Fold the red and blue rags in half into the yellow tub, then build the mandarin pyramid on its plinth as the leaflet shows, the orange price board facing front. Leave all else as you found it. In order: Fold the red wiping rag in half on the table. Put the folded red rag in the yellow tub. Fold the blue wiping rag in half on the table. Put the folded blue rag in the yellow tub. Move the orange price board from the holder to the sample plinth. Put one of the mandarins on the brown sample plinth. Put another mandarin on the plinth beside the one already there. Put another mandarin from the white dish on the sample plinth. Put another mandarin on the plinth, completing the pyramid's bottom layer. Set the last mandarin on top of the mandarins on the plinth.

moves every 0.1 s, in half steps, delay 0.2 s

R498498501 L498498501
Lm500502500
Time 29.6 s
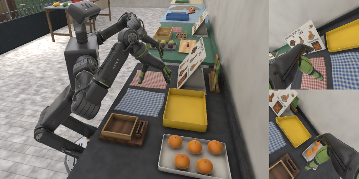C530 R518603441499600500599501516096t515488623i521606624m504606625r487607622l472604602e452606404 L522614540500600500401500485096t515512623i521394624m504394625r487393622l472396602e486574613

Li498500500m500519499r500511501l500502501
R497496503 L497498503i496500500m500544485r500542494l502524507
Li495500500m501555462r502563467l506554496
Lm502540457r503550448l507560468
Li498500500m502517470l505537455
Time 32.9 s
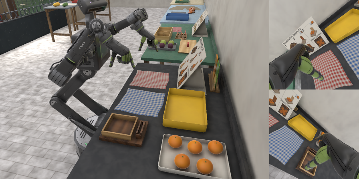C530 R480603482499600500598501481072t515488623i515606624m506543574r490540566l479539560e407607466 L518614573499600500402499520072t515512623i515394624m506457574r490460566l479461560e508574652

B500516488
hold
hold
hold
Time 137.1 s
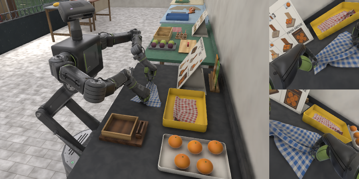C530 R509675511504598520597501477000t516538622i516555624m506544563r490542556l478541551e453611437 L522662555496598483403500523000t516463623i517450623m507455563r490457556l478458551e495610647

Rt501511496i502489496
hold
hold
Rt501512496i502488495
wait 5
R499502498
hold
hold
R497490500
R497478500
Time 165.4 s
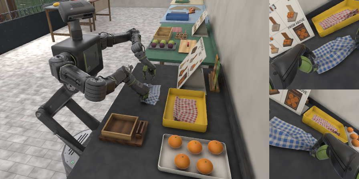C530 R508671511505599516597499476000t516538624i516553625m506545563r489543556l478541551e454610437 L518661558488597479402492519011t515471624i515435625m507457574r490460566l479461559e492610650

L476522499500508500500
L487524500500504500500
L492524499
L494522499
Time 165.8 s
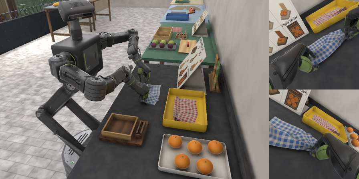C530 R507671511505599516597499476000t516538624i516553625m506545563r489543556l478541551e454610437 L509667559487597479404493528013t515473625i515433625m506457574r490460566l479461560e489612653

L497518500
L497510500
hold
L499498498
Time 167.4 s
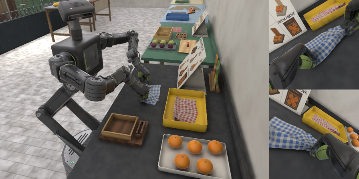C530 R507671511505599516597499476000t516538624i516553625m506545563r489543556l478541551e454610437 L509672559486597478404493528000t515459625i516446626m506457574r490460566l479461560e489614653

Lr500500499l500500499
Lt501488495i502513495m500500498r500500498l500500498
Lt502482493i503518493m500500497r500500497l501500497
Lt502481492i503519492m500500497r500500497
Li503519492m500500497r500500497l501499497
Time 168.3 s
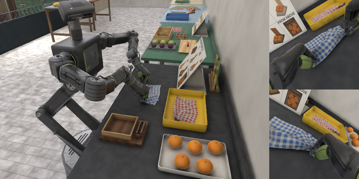C530 R507671511505599516597499476000t516538624i516553625m506545563r489543556l478541551e454610437 L509672559487597478404493528000t514457625i517449626m506457569r491460561l479460555e489614653

Lm500500497l500499498
L499498498m500500497r499499498l500499498
Lm500499498
Lm500499498l500499499
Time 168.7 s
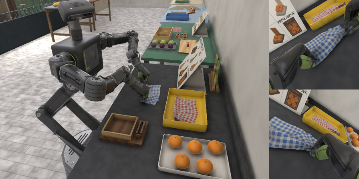C530 R507671511505599516597499476000t516538624i516553625m506545563r489543556l478541551e454610437 L508673559486597478404493528000t513457625i517449626m506457565r491460558l479460553e489614653

L497500500m500499499r500499499l500499499
Lm500499499
Lr500498499
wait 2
L502482499499500498500t503485494i503515494m500500501
L504468499498502494500t502499498i500501498m500501505r500501502l501501503
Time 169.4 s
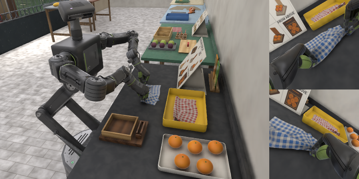C530 R507671511505599516597499476000t516538624i516553625m506545563r489543556l478541551e454610437 L508673559486597478404493528000t514457625i517449626m506455563r490458556l478458551e489615653

L506472498497504493500t501515500i498485500m500499507r500502505l501502507
L507484497495504491500t500521500i496479500m500501509r500502509l500502505
L506496498i498482500m500501507
L502504499t500509500l500500502
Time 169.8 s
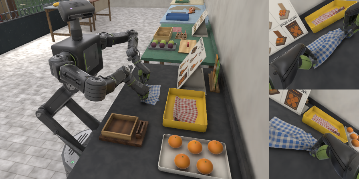C530 R507671511505599516597499476000t516538624i516553625m506545563r489543556l478541551e454610437 L510669559489597477405496529000t515461624i517446625m506455567r490459559l479460554e488613654

L499506498r500500502
L497506500
L497504500l500500501
L497506500
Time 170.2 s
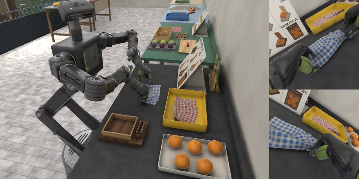C530 R507671511505599516597499476000t516538624i516553625m506545563r489543556l478541551e454610437 L511669558491597476405499530021t515478624i515428625m506456574r490460566l478460558e487614654

L497510500
L499514498l501501501
L499514498
L497514500
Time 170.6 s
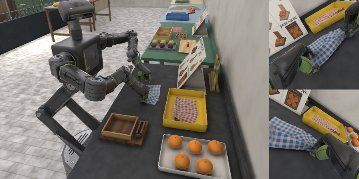C530 R507671511505599516597499476000t516538624i516553625m506545563r489543556l478541551e454610437 L511671559491597476405499530021t515478624i515428625m506456574r490460566l478460559e487614654

hold
hold
Lt500501500
Li500500501
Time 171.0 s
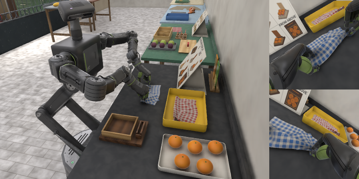C530 R507671511505599516597499476000t516538624i516553625m506545563r489543556l478541551e454610437 L511673558492597476405500530020t515478624i515428625m506456574r490460566l479461560e487615654

Lt500496500i499503501
hold
L497504500t500496500i500505500
L496504501t500496500i500507500
Lt500496500
Lt500496500i500503499
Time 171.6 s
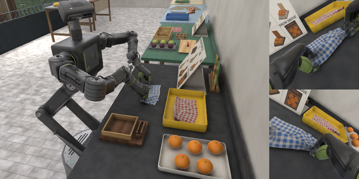C530 R507671511505599516597499476000t516538624i516553625m506545563r489543556l478541551e454610437 L511673558492597475405500530016t515474624i515430626m506456574r490460566l479461560e487615654

Lt500496500
Lt500496500
Lt500496500i500501500
Lt500496500
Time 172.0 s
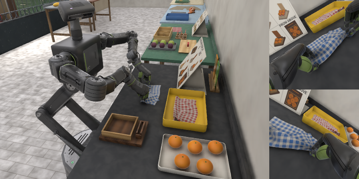C530 R507671511505599516597499476000t516538624i516553625m506545563r489543556l478541551e454610437 L511673558492597475405500530011t515470624i515432626m507456574r490460566l479461560e487615654

Lt500495500
Lt500495500
Lt500498499
Lt500492497i501509498m500500499r500500499l500500499
Lt501485495i502515496m500500497r500500497l500500497
L497504500500500500500t502482494i503519494l501500497
Lm500500497r500500497
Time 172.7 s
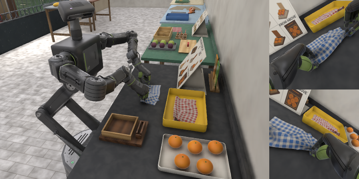C530 R507671511505599516597499476000t516538624i516553625m506545563r489543556l478541551e454610437 L511673558492597476405500530007t515466624i515433626m507456574r490460566l479461560e487615654

Li501510497m500500497r500500497l501499497
Lt500491497m500500497r500500497
Lm500500497r500500497l500500498
Lt501490496i502511496m500500497r500500497l500500498
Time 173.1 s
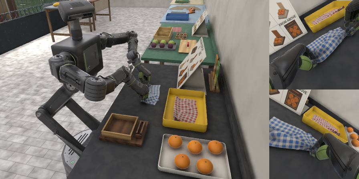C530 R507671511505599516597499476000t516538624i516553625m506545563r489543556l478541551e454610437 L511673558492597475405500530000t516457622i516442623m507456570r490460562l479461556e487615654

Lm500500497l500500498
L497496500m500500497r500499498l500499498
L499484498m500500497
R499494498 L503472497m500499498r500499498l500499499
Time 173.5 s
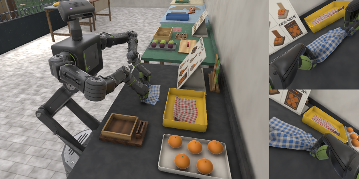C530 R507671511505599516597499476000t516538624i516553625m506545563r489543556l478541551e454610437 L511673558492597475405500531000t516457622i516442624m507456566r491460559l479460553e487615654

R499488498 L506466498502498499500m500499498r499499499l500499499
R502478499500498500500 L507462497503496500500r499499499e511480494
R502462499501496502500 L513456494504492499500r499499499l500499499
R503450497501496502500 L518450493507490497500r500498499
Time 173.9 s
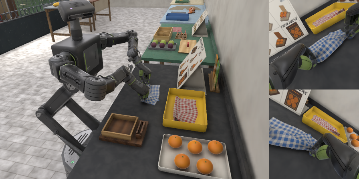C530 R508670511505599516597499476000t516538624i516553625m506545563r489543556l478541551e454609437 L512669558492597476405500530000t516457622i516442624m507455563r490459557l479459551e487614654

R505444496500496500500 L517448492507490497500
R505446496500496500500e493460495 L516448495506492498500
R503446497500496500500 L516448495506492498500
R503440497 L513442494506494498500
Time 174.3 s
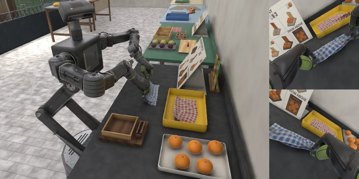C530 R509661511503599517598500479000t516538624i516553625m506545563r489543556l478541551e453603436 L516659557495598480403500523000t516457622i516442624m507455562r490457556l478458551e492609650

R503430497 L513434494
R504422499502502499500 L512426496502502499500
R503420497500504500500 L510422497500504500500e502466493
R502420499500504500500 L510420497500504500500e502464493
